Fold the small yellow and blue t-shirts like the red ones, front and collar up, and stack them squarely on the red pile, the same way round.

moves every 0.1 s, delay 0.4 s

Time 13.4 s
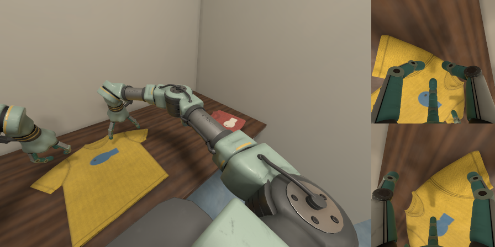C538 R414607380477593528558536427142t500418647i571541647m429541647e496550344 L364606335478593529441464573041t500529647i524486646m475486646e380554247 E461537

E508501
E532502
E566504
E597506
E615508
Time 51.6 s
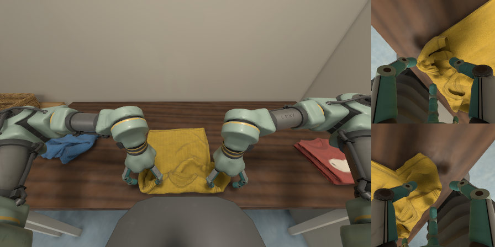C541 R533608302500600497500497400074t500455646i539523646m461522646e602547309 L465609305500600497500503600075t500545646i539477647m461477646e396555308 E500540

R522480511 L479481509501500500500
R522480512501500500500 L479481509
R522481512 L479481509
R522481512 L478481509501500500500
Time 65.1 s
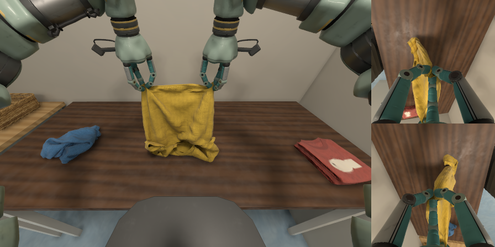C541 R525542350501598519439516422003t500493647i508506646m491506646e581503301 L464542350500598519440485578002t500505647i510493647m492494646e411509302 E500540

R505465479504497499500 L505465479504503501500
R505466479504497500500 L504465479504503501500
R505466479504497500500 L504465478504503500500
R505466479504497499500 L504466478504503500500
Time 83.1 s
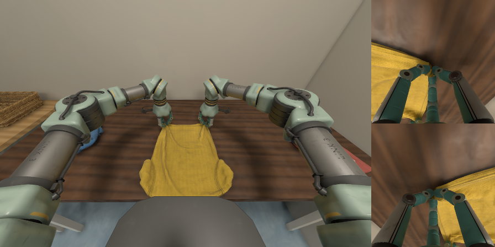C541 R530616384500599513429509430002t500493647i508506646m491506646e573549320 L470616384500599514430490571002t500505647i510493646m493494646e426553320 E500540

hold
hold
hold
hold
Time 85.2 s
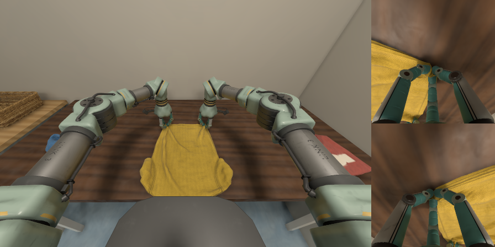C541 R530621386500600504426503433002t500493647i508506646m491506646e565553322 L470621386500600504427497568002t500505647i510493646m493494646e436556322 E500540

hold
R501500498t500532476i464478465m535479466 L498499498t500467475i463523465m534522466
R503500498t500520485i475485478m524485479 L497499499t500481485i474517478m523516479
R504499499t500493496i501499495m499500495 L496499499t500508497i499502495m498501496
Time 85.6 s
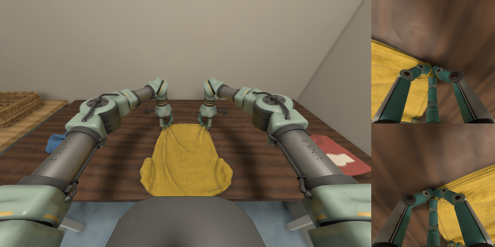C541 R530622386500600502425501433002t500493647i508506646m491506646e563554322 L470622386500600502426499567002t500505647i510493646m493494646e438556322 E500540

R504499499t500478499i521511500m480511500 L496500499t500523499i519490500m479490501
R504499499t500472501i525514502m477514502 L496499499t500529500i523487501m475486502
R504499498t500476502i522513503m479513503 L496498498t500525500i521487502m478487502
R504498498t500490500i511507501m489507501 L496498498t500511500i511494501
R504499498t500498500i506504500m494504500 L497499498i506497500m494496500
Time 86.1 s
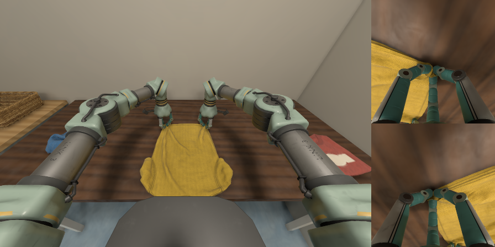C541 R531622386500600502425501433013t500485645i512506644m487507644e563554322 L469622387500600502426499567012t500514645i513493644m488494644e437556322 E500540

R503499499i505503500 L497499499t500499501i501499501m498499501
R504499499 L496499499i499501501m501500501
R504499498m498500501 L496499498m501501500
R504499498i501500501m499500501 L496499498i499501500m501501500
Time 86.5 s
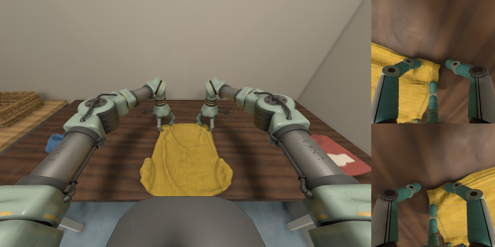C541 R532622386500600502425501433058t500463646i531518646m468519646e564554322 L468622387500600502426499567059t500537646i533481646m468481646e436556322 E500540

R504499499m500499501 L496499498i499501500m501501500
R504499499i500499501 L496499499m501501500
R504500499i499498501m501498500 L496499499
R504500498m501498500 L496499499
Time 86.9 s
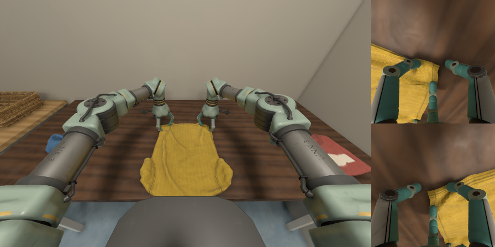C541 R534622386500600502425501433061t500464647i534520646m466520647e565554322 L467622387500600502426499567057t500536647i531482647m468481647e436556322 E500540

R504500498i499498500m502498500
R504500499 L496499499i501501500
R504500499i500498500 L496499499
R505499499m501499500 L496498498
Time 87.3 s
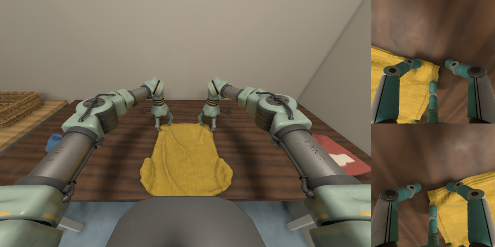C541 R535622387500600502425501434059t500464647i532519647m467519647e565554322 L465622387500600502426499567056t500536647i530482647m469482647e435556322 E500540

R504494498501499500500 L497493497500501500500
R503487497501498500500i500499500m501499500 L498487497501502500500
R503478495501497500500 L497478495501503500500i500499500
R504471492501496500500i499500500m500501500 L495472493502504500500
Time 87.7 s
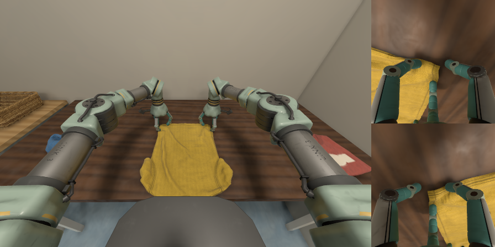C541 R536622387500600502425501433057t500464647i531518647m468518647e566554322 L464622387500600502426499567056t500536647i531483647m469482647e435556322 E500540

R508469489501493500500i499501500 L492469490501507500500
R511469487501490500500 L489470487500510500500
R515473483500487500500 L485473483499513500500
R520477479499486500500 L481477479499514500500
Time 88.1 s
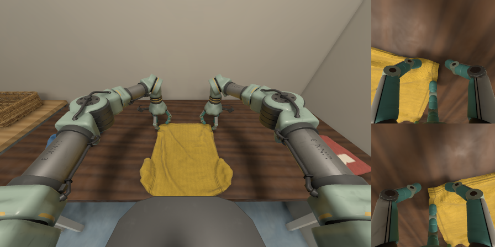C541 R537616386500600503427502431056t500464647i532517647m469517647e569550321 L463616386500600503428498570056t500536647i531482647m469482647e431552321 E500540

R523480476498486500500 L477480475499513500500
R524482474498488500500 L475482474499512500500
R525483473499489500500 L474483473499511500500
R525484473499490499500 L475484473499510500500e468495486
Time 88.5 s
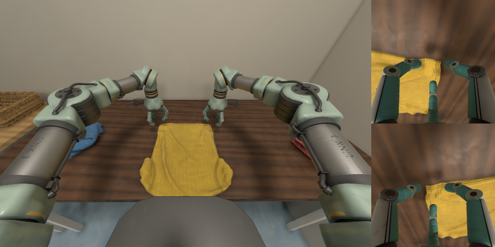C541 R542607381500600503438502422056t500464647i531518647m469518647e578543318 L458607382500600503438498579056t500536647i531482647m469482647e422546319 E500540

R526485473499490499500 L475485473498510500500
R525485473499491500500 L475486473499509500500
R526486473499491500500 L474486473499509501500
R525486473499492500500 L474486473499508501500
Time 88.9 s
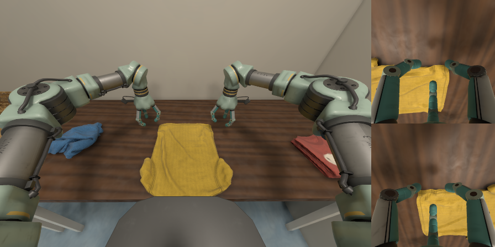C541 R550601373500600502449501414056t500464647i531518647m469518647e591538313 L450601373500600502450498586056t500536647i531482647m469482647e409542314 E500540

R523487475499493500500 L477486476499507500500
R520488479499494500500 L480489479499506500500
R515491483499495500500 L485491484499505500500
R511493488 L489494488499504500500
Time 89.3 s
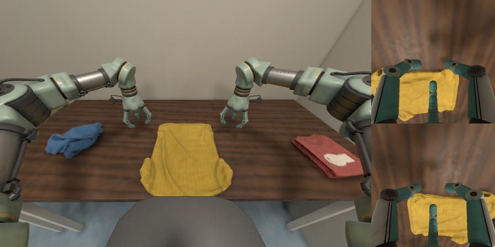C541 R559597364500600501459501409056t500464647i531518647m469518647e602534306 L441597364500600501459499591056t500536647i531482647m469482647e398539307 E500540

R506496493500498500500 L494496493
hold
hold
hold
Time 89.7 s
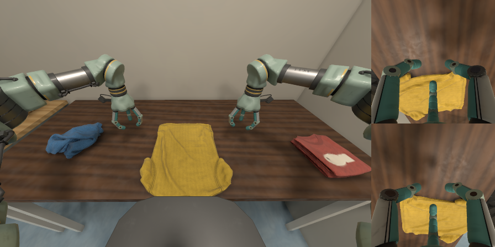C541 R565593358500600500464500407056t500464647i531518647m469518647e608532301 L435594359500600500466500594056t500536647i531482647m469482647e391538303 E500540

R499500494 L501500494500499500500
R497502488500501500500 L503502488
R496504480500503500500 L504504479500497500500
R495506474500504500500 L506506474500497500500
R494508469500504500500 L506508469500496500500
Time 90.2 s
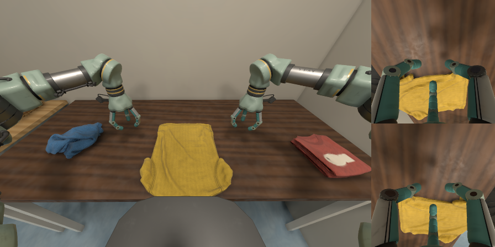C541 R566593357500600500465500406056t500464647i531518647m469518647e609532300 L434593358500600500466500594056t500536647i531482647m469482647e391537302 E500540

R493509466500504500500 L508509467500496500500
R493509465500505500500 L508509465500495500500
R493509464500505500500 L508509465500495500500
R493509464499505500500 L508509464500495500500
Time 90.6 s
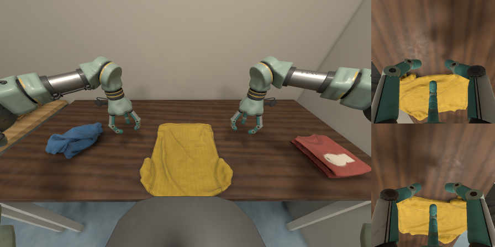C541 R565595352500600500463500407056t500464647i531518647m469518647e612533298 L435595352500600500464500593056t500536647i531482647m469482647e388538300 E500540

R493510465499504500500 L508509464500496500500
R493509465500504500500 L508510464500496500500
R493509466500504500500 L507509466500496500500
R493508468500504500500 L507508469499496500500
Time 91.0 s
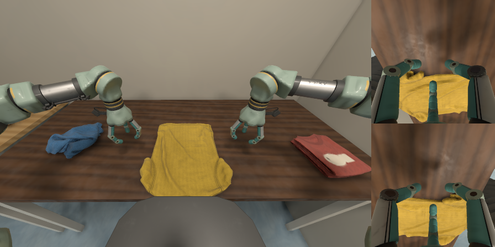C541 R562599339500600501457501410056t500464647i531518647m469518647e617536294 L438599340500600501458499591056t500536647i531482647m469482647e382542296 E500540

R494507472499504500500 L506507472499496500500
R496505479 L505505479
R497503485500502500500 L503503485500498499500
R498501491 L502501491
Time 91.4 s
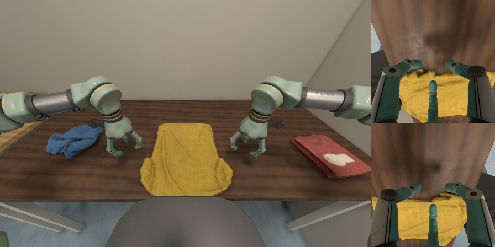C541 R559602327500600501453501412056t500464647i531518647m469518647e621539292 L441602328500600501454499589056t500536647i531482647m469482647e379545294 E500540

R499500495
hold
hold
hold
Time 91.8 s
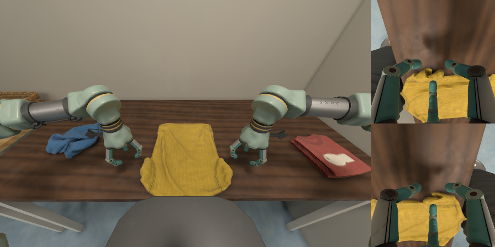C541 R558604321500600500450501414056t500464647i531518647m469518647e622540291 L443604321500600500451500587056t500536647i531482647m469482647e378547293 E500540

L501499499
L502499499 B500501500
L504499498 B500503500
L505499498 B501505500
L506499498 B501507500
L508499498 B501508500
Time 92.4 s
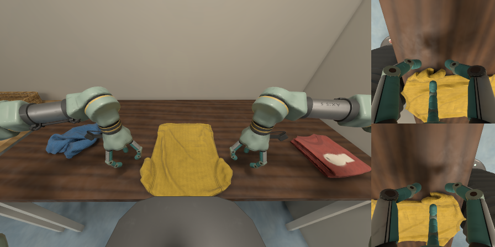C541 R558604320500600500450501414056t500464647i531518647m469518647e622540291 L443605321500600500451500587056t500536647i531482647m469482647e378547293 E500540

L510499498 B501510500
L513499497 B502511500
L514499497 B502512500
L515499497 B502513500
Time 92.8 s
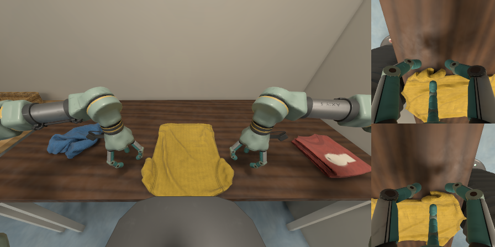C541 R558605320500600500450500414056t500464647i531518647m469518647e621540291 L445605320500600500451500587056t500536647i531482647m469482647e379547294 E500540

L517499496 B502514500
L518499496 B502515499
L519499496 B502516500
L519499496 B502516500
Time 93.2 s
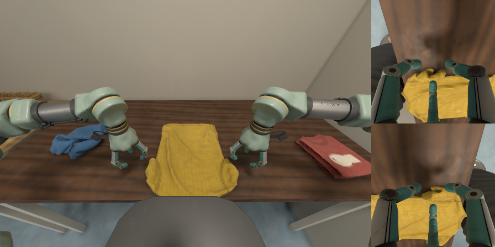C541 R558604320500600500450500414056t500464647i531518647m469518647e621540291 L449605320500600500451500587056t500536647i531482647m469482647e382547298 E500540

L519499496 B503516500
L520499496 B503516500
L520499496 B502517500
L520499496 B502516500
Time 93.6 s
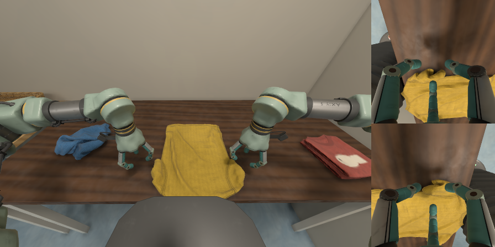C541 R558604320500600500450500414056t500464647i531518647m469518647e621540291 L456605319500600500451500587056t500536647i531482647m469482647e387547302 E500540

L519498495500499500500 B502516499
L519499496 B502515500
L518499497 B502515500
L516499497 B503514500
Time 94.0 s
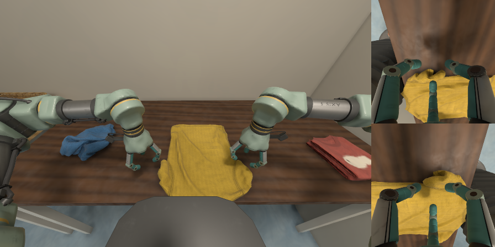C541 R558605320500600500450500414056t500464647i531518647m469518647e621540291 L462605318500600500451500587056t500536647i531482647m469482647e393548307 E500540

L515499497 B502513500
L514499497 B502511500
L513499496 B501510500
L512498497 B501509500
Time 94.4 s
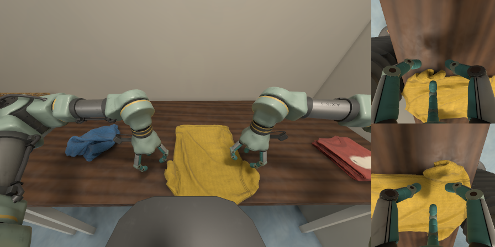C541 R558604320500600500450501414056t500464647i531518647m469518647e621540291 L469605317500600500450500587056t500536647i531482647m469482647e399548311 E500540

L510499497 B501508500
L507499498 B501506500
L505499498 B501504500
L504499499
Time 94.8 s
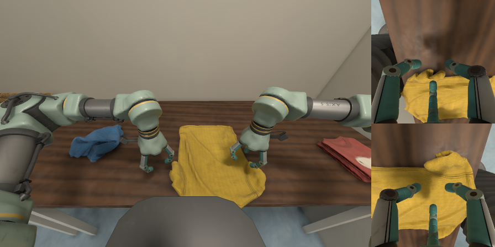C541 R558605320500600500450500414056t500464647i531518647m469518647e621540291 L474605316500600500450500587056t500536647i531482647m469482647e404548313 E500540

hold
hold
hold
hold
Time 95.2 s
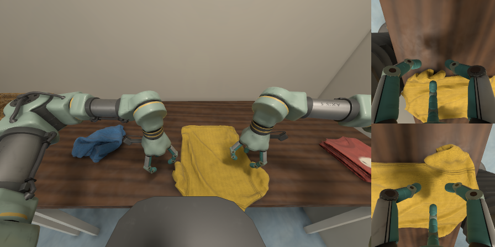C541 R558604320500600500450501414056t500464647i531518647m469518647e622540291 L476605316500600500450500587056t500536647i531482647m469482647e407548314 E500540

R498499500t500501500i499499500m501499500 Lt500499500i499501500
R495499503500497500500t500505500i496497500m504497500 L500499499500499500500t500495500i495503500m504502500
R490499508500493500500t500503499i495497498m505497498 L501500499500498500500t500495500
R484498514501489500500t500514496i482490493m518490493 L502500498500497500500t500495500i495503500m504502500
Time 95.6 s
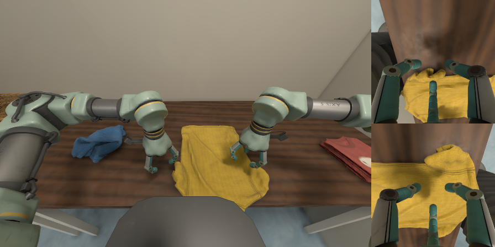C541 R558604320500600500450500414056t500464647i531518647m469518647e621540291 L477605316500600500450500587056t500536647i531482647m469482647e407548314 E500540

R479499518501486501500t500504499i495497499m505497499 L502501498500497500500t500495500i496502500m504502500
R474499522501483501500t500510497i488493496m512493496 L503501497500496500500m504503500
R472499524501481501500t500495502i508505503m492505503 L504501497500495500500t500494498i492504497m507504498
R472498525502480501500 L504501497500495500500t500499500i499501500m502501500
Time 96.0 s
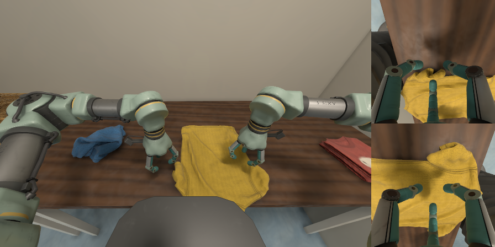C541 R555605323500600501455501410041t500470645i523514645m476514645e619540294 L477605316500600500448500586046t500531647i526485647m472484647e407549314 E500540

R472498525502480501500m491505503 L504502498500495500500
R472498525502480501500 L504502498500495500500t500502501
R473499524501480501500 L504502497500495500500
R473499524501480501500 L503502497501495500500
